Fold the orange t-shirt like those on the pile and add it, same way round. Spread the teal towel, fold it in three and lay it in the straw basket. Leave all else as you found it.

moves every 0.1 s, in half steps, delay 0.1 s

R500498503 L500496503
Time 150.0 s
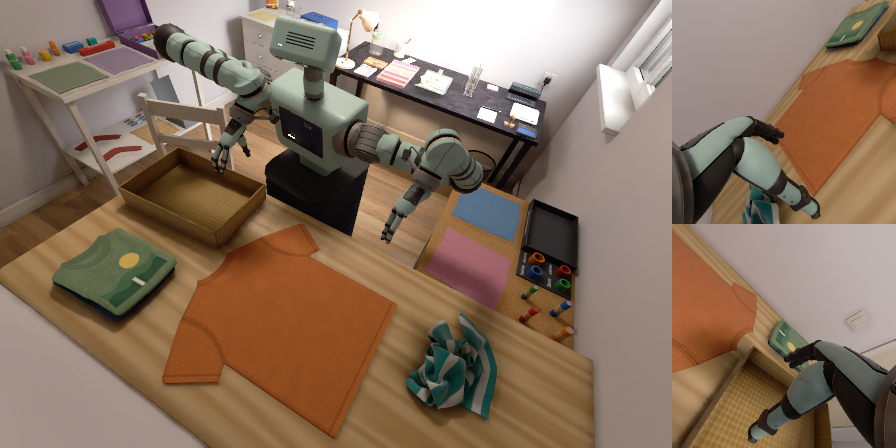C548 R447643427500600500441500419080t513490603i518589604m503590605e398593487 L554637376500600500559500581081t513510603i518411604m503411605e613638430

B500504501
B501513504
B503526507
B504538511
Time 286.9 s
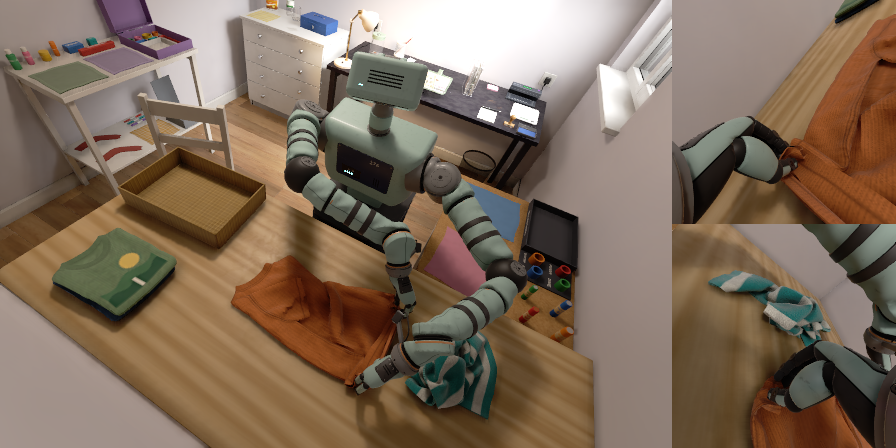C548 R568690350500600500533500406014t513526604i517553605m504553605e495629406 L541688302485599506580509559000t514464603i517452605m504453604e625651356

R498492501t500498500i500501500m500501500 L504490499511492511500
R497488502500502500500t500494500i500505500m500506500 L506488498514490515500
R495484504500504500500t500499500i500501500m500501500 L509488498515488519500
R492476503t500496500i500504500m500504500 L510488497517488522500
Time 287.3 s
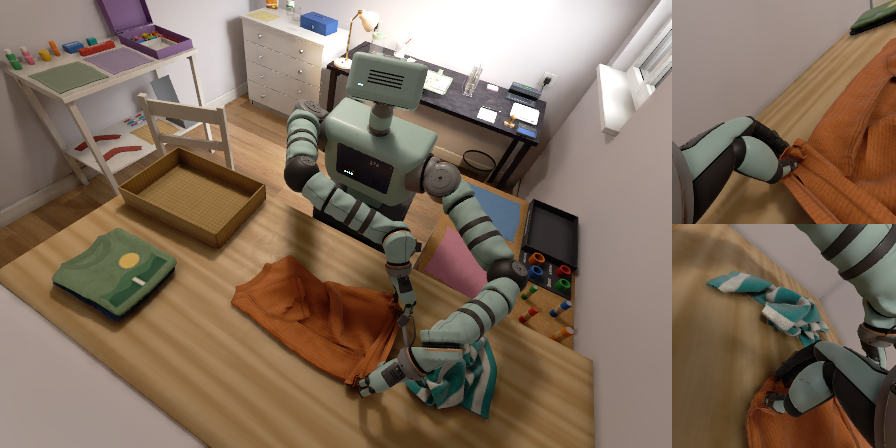C548 R567689350500600500533500406025t512520604i518558606m503558605e495629406 L541687301474596515575510566000t514464603i517452605m504453604e626652357

R488468504500504500500t500498500i500502500m500501500 L514486495520488522500
R484464505t500496500i500504500m500503500 L516488495519486521500
R481464505500504500500t500498500i500502500 L516490495519486521500
R479466506500506500500t500497500i500502500m500503500 L514490495518488519500
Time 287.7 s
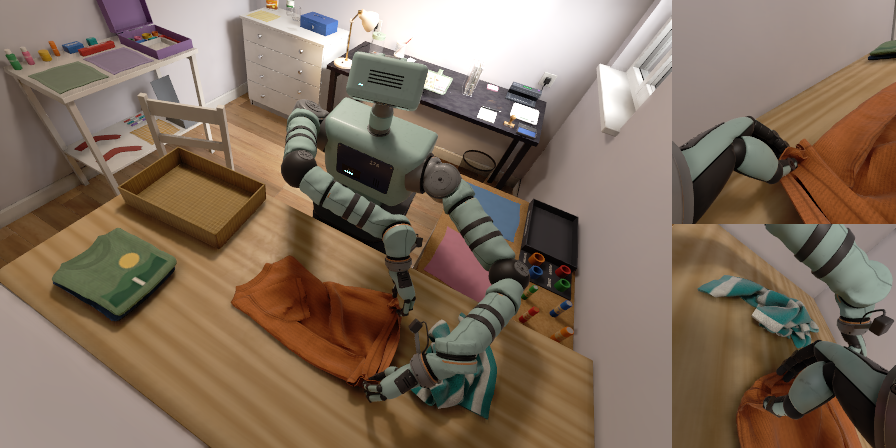C548 R565683350500600500530500405032t512517604i518562606m503561605e492625407 L544685300457587524566511574000t514464603i517452605m504453604e630654359

R476470508500508500500 L512494496515490516500
R467472516500514500500i500501500 L512498496513492513500
R456472522500518500500i500501500m500501500 L513500497509496508500
R444472529500518500500 L513500497506496508500
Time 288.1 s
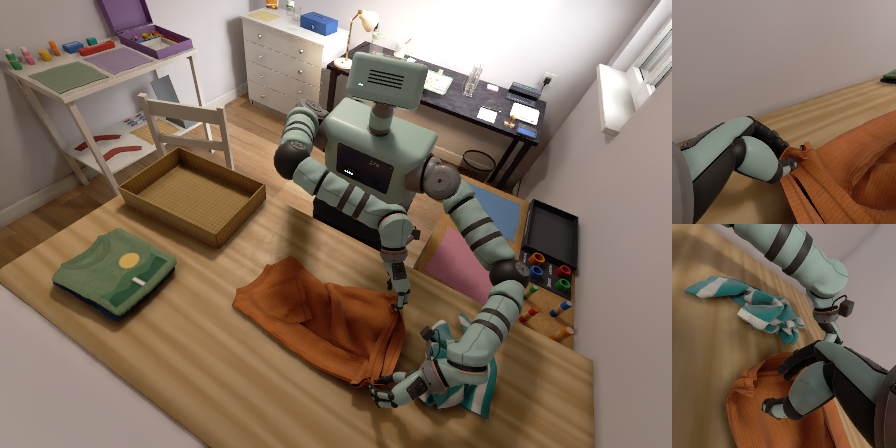C548 R559676351500600500523500403037t512515604i518564606m503564605e488619408 L547684299444577531558510581000t514464603i517452605m504453604e631657361

R434472536500520500500 L512500496506496508500
R426474542500520500500e446456525 L512500496508496507500e494510499
R422476543501520502500t501499500i500501500 L510500497508496507500e497502500
R422480543501520502500 L509500498506496505500
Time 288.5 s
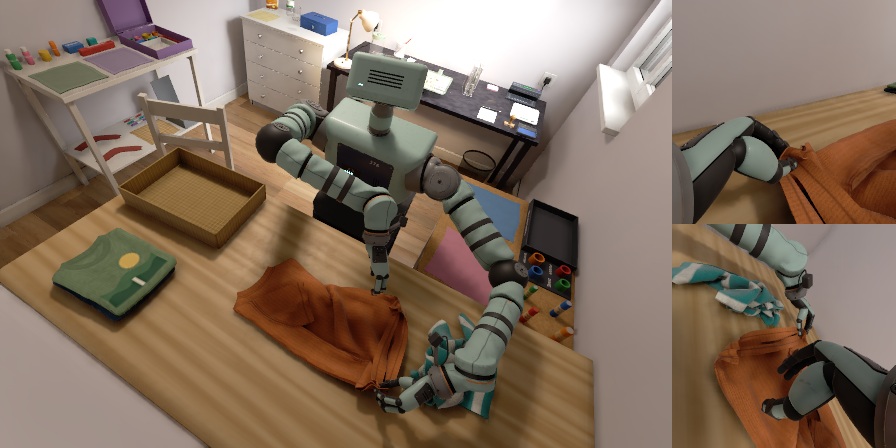C548 R545671358501600499509499400038t512514604i518564606m503565605e476610412 L550684297439572533555508583000t514464603i517452605m504453604e632658361

R424486542503518500500 L509500498506498505500
R428492541504518499500 L507498499504498505500
R431496538506516501500 L503498500502498503500
R433496537507516499500 L501496502
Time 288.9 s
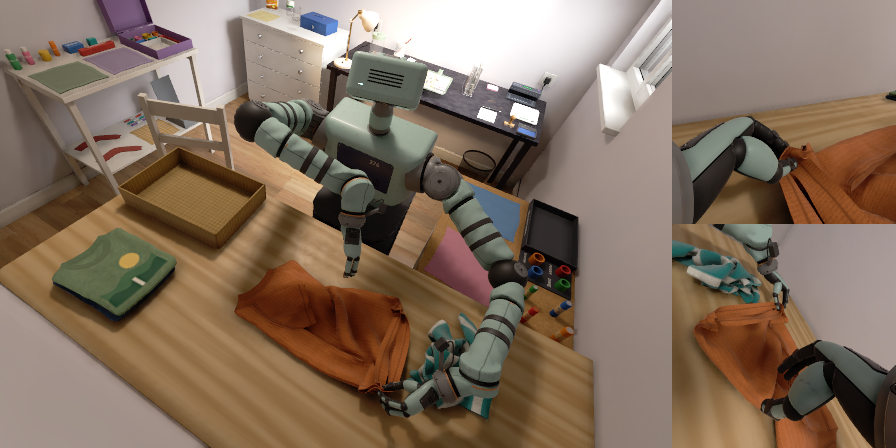C548 R529668367501600500494500400039t513514604i518565606m503565605e463603420 L551685296435568535553507584000t514464603i517452605m504453604e632659362

R433498537509516498500 L501496502
R433498537509514498500 L504496502
R433498537509514498500
R433498537509514498500
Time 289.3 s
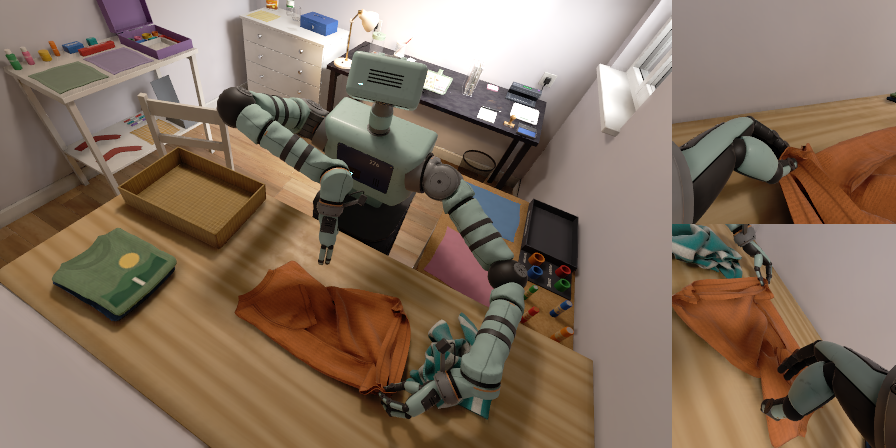C548 R514668375503600505483506402039t513514604i518565606m503565605e452600428 L552685296435567536553507585000t514464603i517452605m504453604e632659362

R433498537509514498500 L501496502
R439498535507512499500
R449498532506510498500
R463498524504508499500
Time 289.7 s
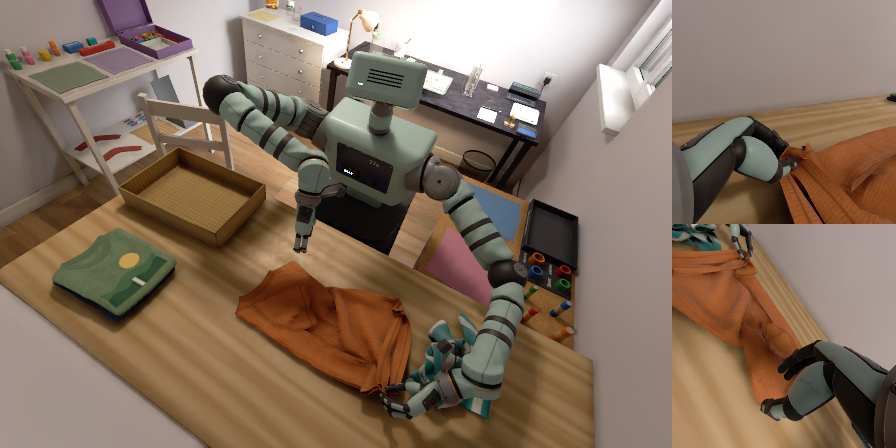C548 R499668383506599510473511404039t513514604i518565606m503565605e442600439 L552685296435567536553507585000t514464603i517452605m504453604e632659362

R474498515503506500500
R486496508
hold
hold
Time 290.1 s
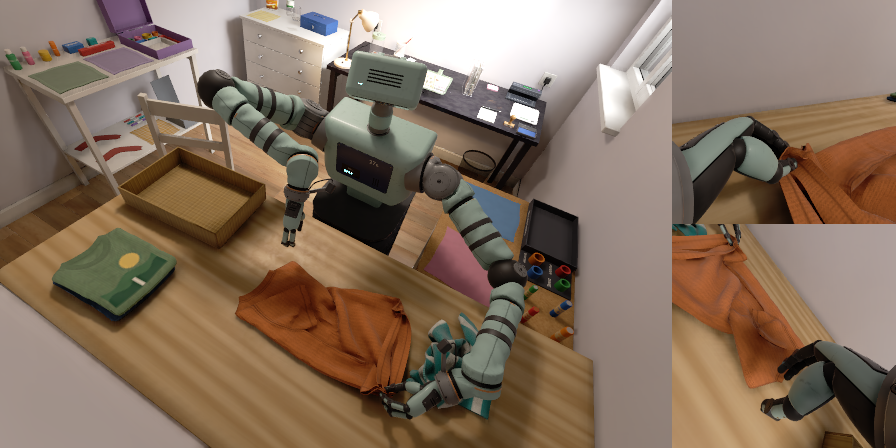C548 R493668386507599512469514406039t513514604i518565606m503565605e438600444 L552685296435567535553507585000t514464603i517452605m504453604e632659362

R500498503 Lt501487495
R500498503500502500500 Lt500488495i500511495
R500500503498502501500 Lt500493497i500508497m500502499
R501502502 Lt499502500i500502499m500499500
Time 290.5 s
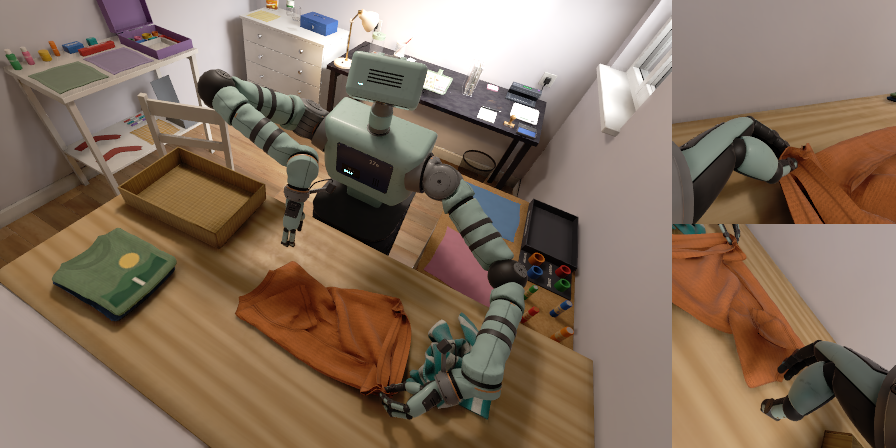C548 R493668386506599512468513406039t513514604i518565606m503565605e438600444 L552685295435567535553507585000t514464603i518451605m504453604e632659362

R501502502498502501500 Lt498511502i499495500m500494501
R500504500 L501496502t498509502i499497500m500496501
R502506499498502501500 Lt499514501i500490500m499491500
R500506497497502502500 L501496502t500505500i500497500m500497500
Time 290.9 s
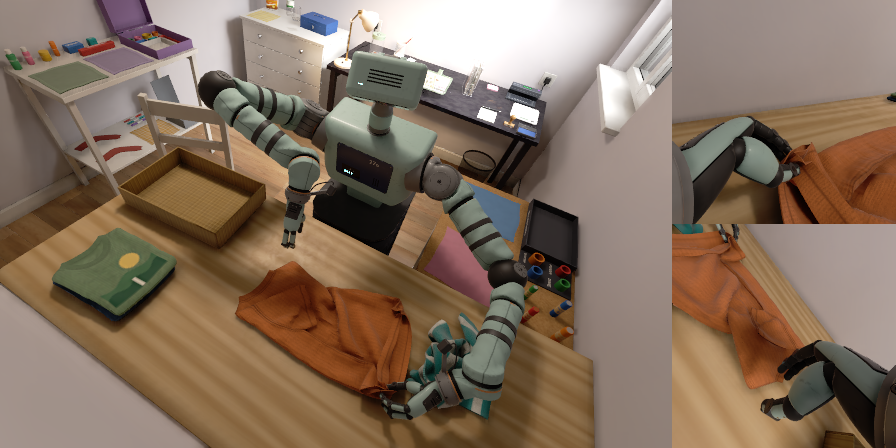C548 R494670386506599511467512407039t513514604i518565606m503565605e439600443 L553685295435567535553507585012t513472604i517449605m504448605e632659362

R500508497 Lt500507500i500493500m500493500
R502510499498502501500 L502494503499502498500t500502500i500498500m500498500
R502514496496504501500 L506484501489506493500t500507500i500493500m500493500
R502520493496506501500 L508472501479512486500t500502500i500498500m500498500
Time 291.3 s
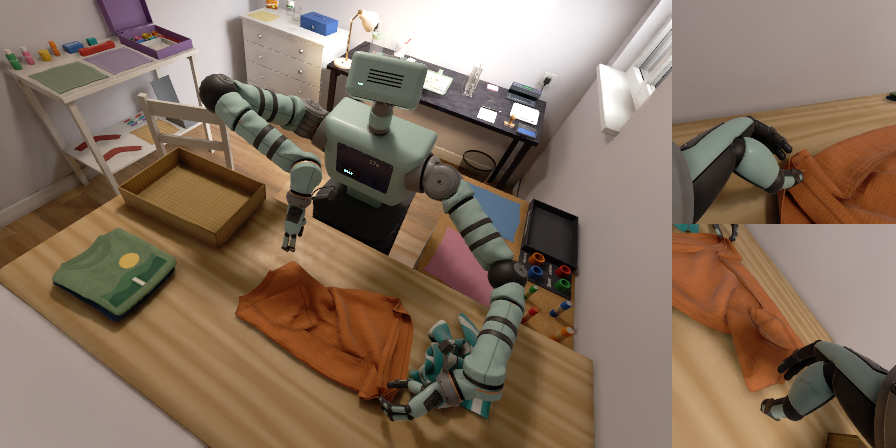C548 R494672384505599509465510407039t513514604i518565606m503565605e440601441 L553685295436568535554507584024t513479604i518442605m504442605e632659362

R501524492497506502500 L510464503476516483500t500507500i500493500m500493500
R503522490497506502500 L511460504475516484500t500502500i500498500m500498500
R501516492497506502500 L506462508477518487500t500505500i500496500m500496500
R499512496 L504468512481522489500
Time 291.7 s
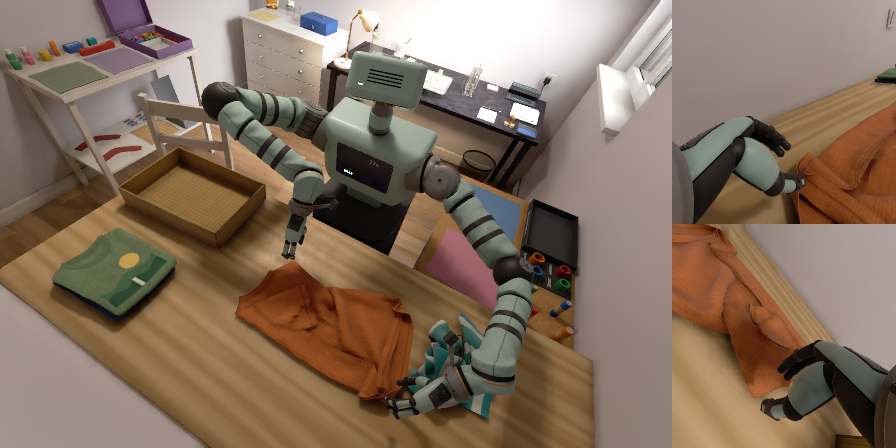C548 R495678382503600507460508408039t513514604i518565606m503565605e442603436 L556678295449581528565515575035t512484604i518437605m504437605e633654361

R500508497497502500500 L499470516481524489500t500502500
R500506497497502500500 L496472518481526489500
R500504500498502501500 L493472521483526491500
R500504500497502502500 L493474523483526491500
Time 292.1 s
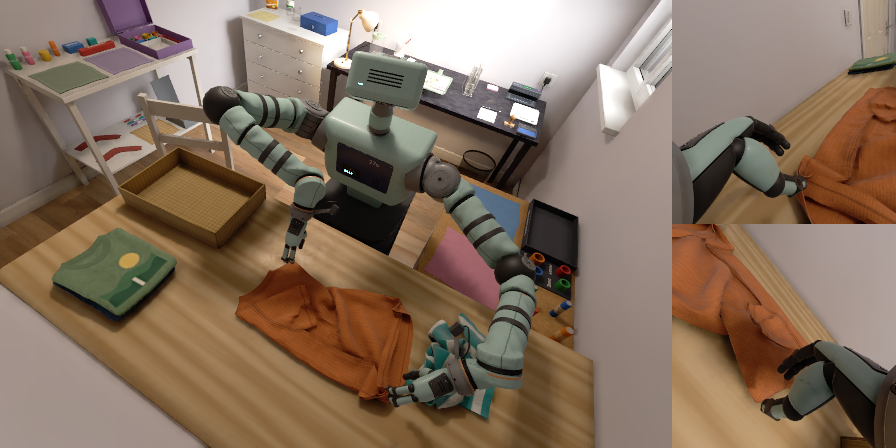C548 R495680380503600505459506409039t513514604i518565606m503565605e443605434 L556672298461589525579519559039t512486604i518435605m504435605e632651360

R500502500 L494474525483526491500
R500502500498502501500 L494476528484526489500
R500504500498504501500 L492478529484526489500
R500504500 L491478530483526491500
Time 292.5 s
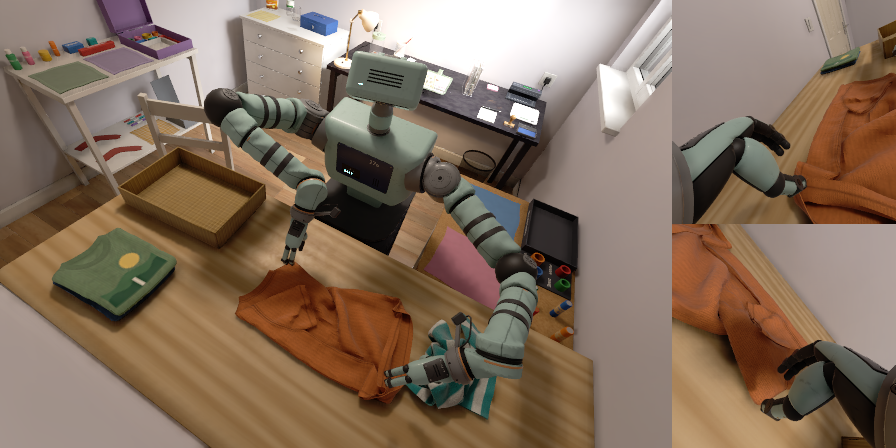C548 R495681380502600504457504410039t513514604i518565606m503565605e444605433 L555668303472594519590519539039t512486604i518435605m504435605e631648359

R499502498497502500500 L493478531483526491500
R499502498496502501500 L496480531483526491500
R500504500 L497482532484526489500
R500504500498502501500 L500484533486528488500
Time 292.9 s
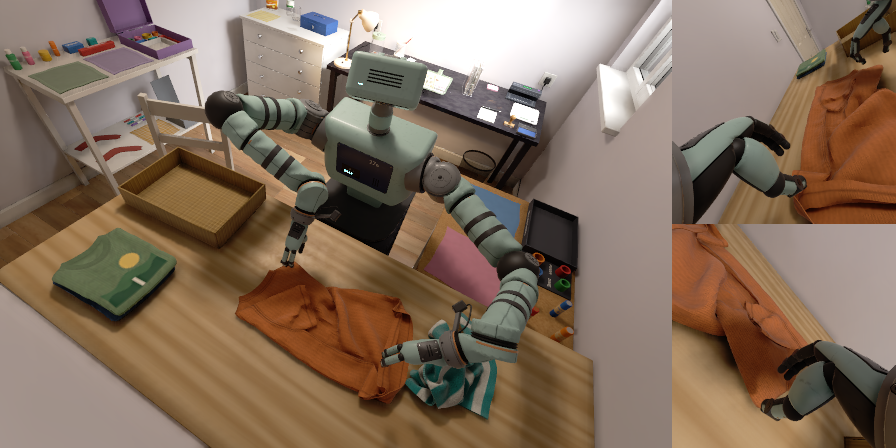C548 R495683379501600502456502410039t513514604i518565606m503565605e445606431 L554664309484598510598515515039t512486604i518435605m504435605e631646358

R500504500498504501500 L501486534487528487500
R500506500498504501500 L504486538489526486500
R500506500498504501500 L505488536492524486500
R500504500 L506490534494522489500
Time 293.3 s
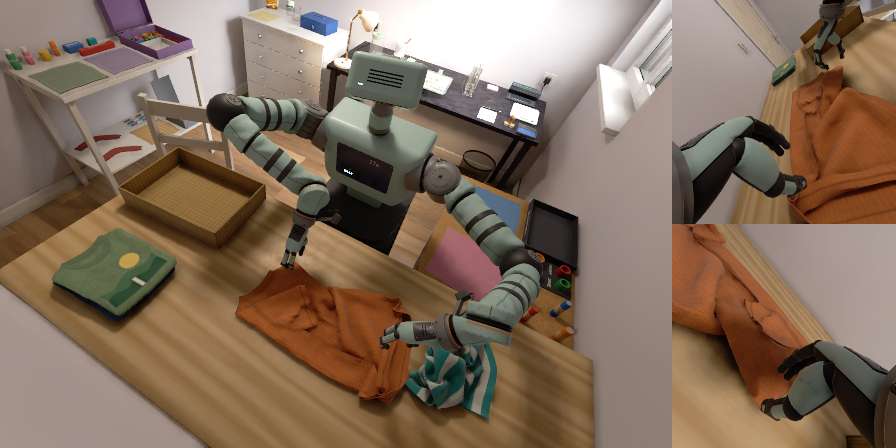C548 R495685378500600501453501412039t513514604i518565606m503565605e446607429 L556662316495600503600505494039t512486604i518435605m504435605e631643358

R501502502 L505492526494516492500
R500502503497502500500 L503494520495510494500
hold
R500498503500500500500
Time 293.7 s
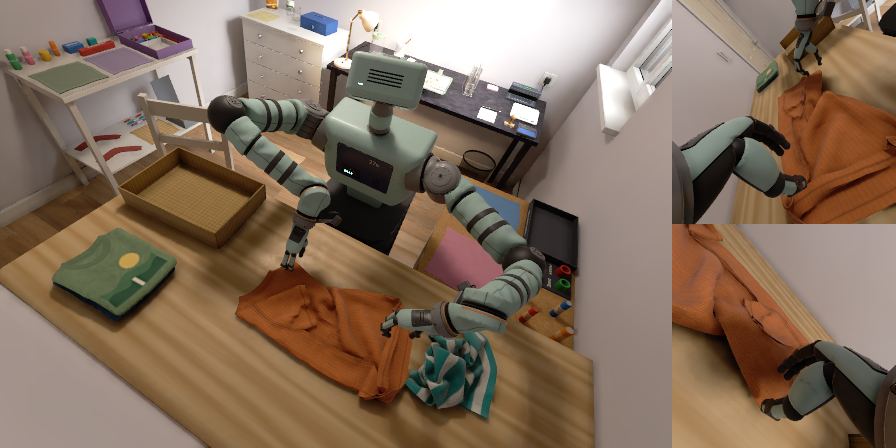C548 R495686378500600500452500412039t513514604i518565606m503565605e447608429 L557661320500600500599500485039t512486604i518435605m504435605e631641359

L500496503
hold
R500496503 L495496504
L479496506498502501500
L460496511496506501500
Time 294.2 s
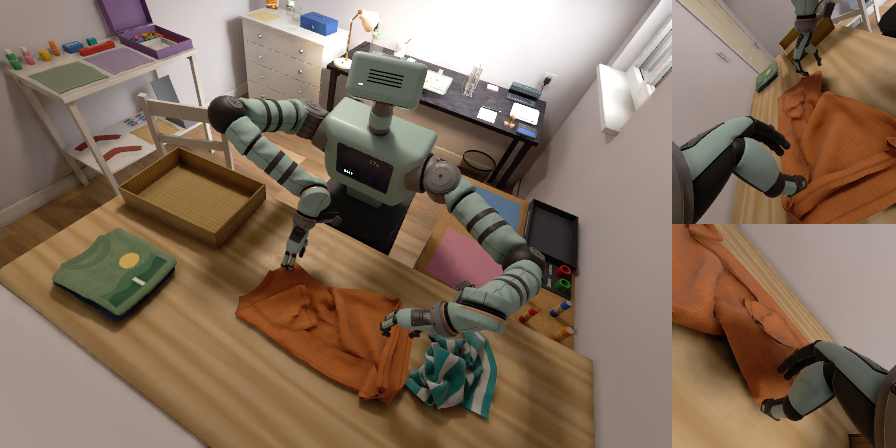C548 R495686378500600500452500412039t513514604i518565606m503565605e447607429 L556661320500600500599500485039t512486604i518435605m504435605e631641359

L435498515494508502500
L417502517492508503500
L412504518491508505500
L414504519491508505500
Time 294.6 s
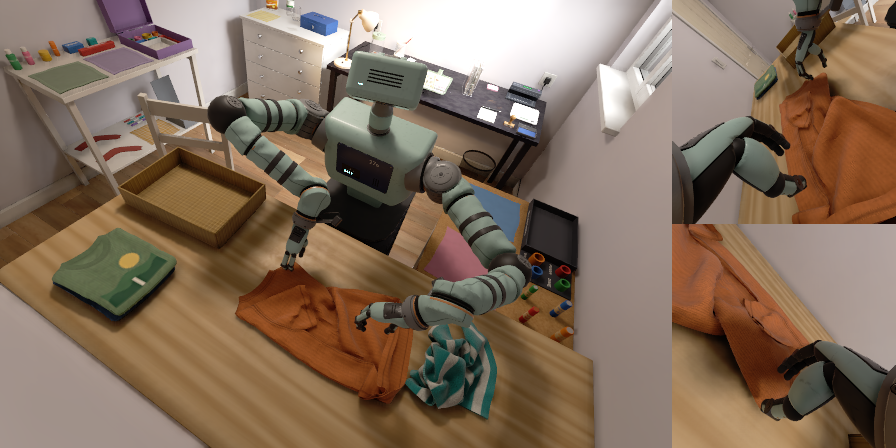C548 R495686378500600500452500412039t513514604i518565606m503565605e447607429 L541662323498600495598501479039t512486604i518435605m504435605e622644355

L415506521491508505500
L416508522491508505500
L416510522491510505500
L418512521491510505500
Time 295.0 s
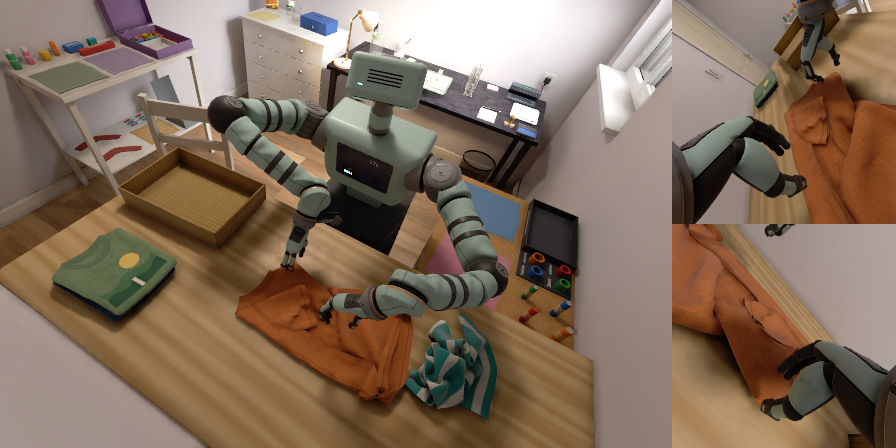C548 R495686378500600500452500412039t513514604i518565606m503565605e447607429 L522664326495599489596502473039t512486604i518435605m504435605e609647351

L419514523491508505500
L420512524491508505500
L422516523492508503500
L422518523492508503500
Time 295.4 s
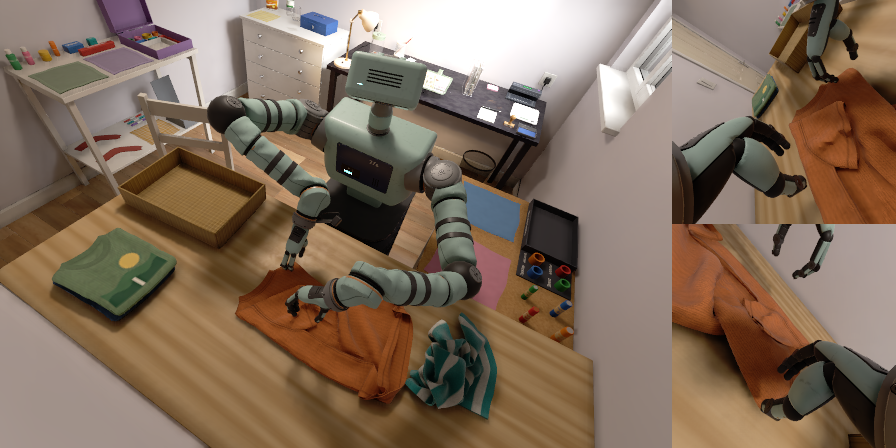C548 R495686378500600500452500412039t513514604i518565606m503565605e447607429 L501669331491598483594503465039t512486604i518435605m504435605e590650350

L424524523492508503500
L426528525494508502500
L427536524494508502500
L429538522494506502500
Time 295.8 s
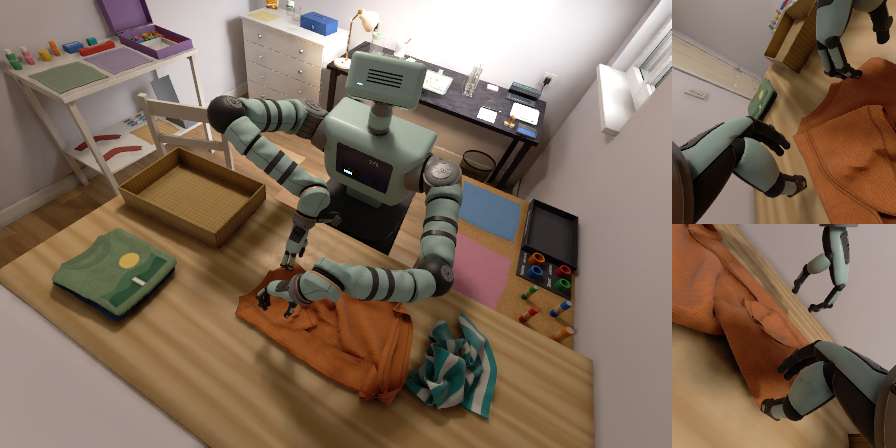C548 R495686378500600500452500412039t513514604i518565606m503565605e447607429 L486674335489597480591502460039t512486604i518435605m504435605e579652352

L436538522494506502500
L446534522494506502500
L461526515
L475518510498502501500
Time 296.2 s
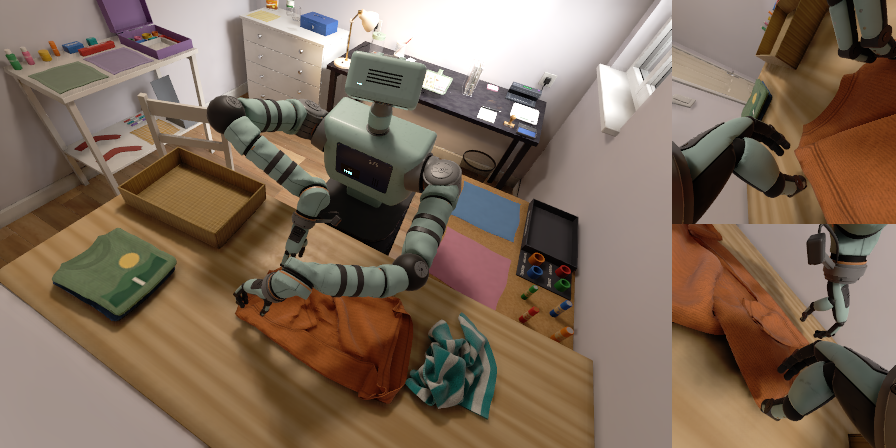C548 R495686378500600500452500412039t513514604i518565606m503565605e447607429 L472683340487596477590501456039t512486604i518435605m504435605e566656357

L489508506
L500500503498500501500
hold
hold
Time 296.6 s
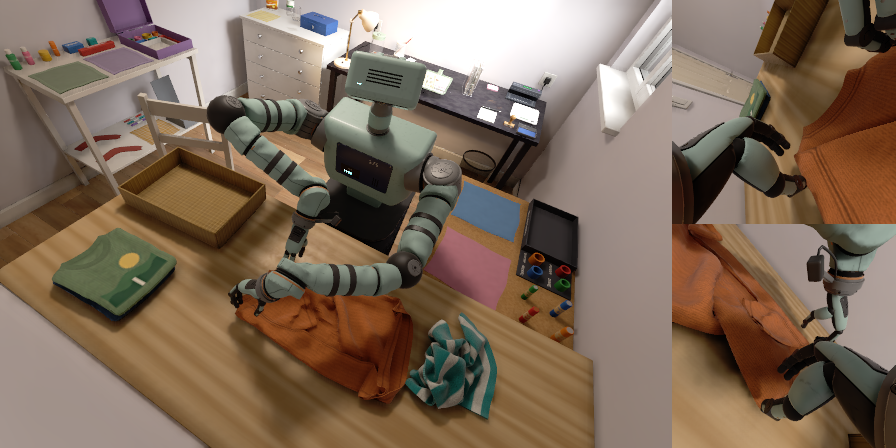C548 R495686378500600500452500412039t513514604i518565606m503565605e447607429 L469685340487596476589501455039t512486604i518435605m504435605e563657359

L502496503
hold
R498498501 L503498500
R492502499 L503502498
R486506495 L505508496
